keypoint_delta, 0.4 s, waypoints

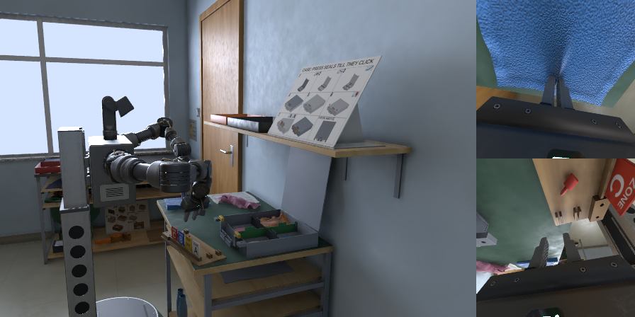R -207 520 1449, -32 84 44, -82 0 -58, 30. L -317 583 1982, 0 100 0, -94 0 -35, 6. Base. Camera 1381, 0 17 99, 100 -1 0

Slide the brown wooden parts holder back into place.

R490515503499499500500499500 L500504501496500499504500502 B500500500
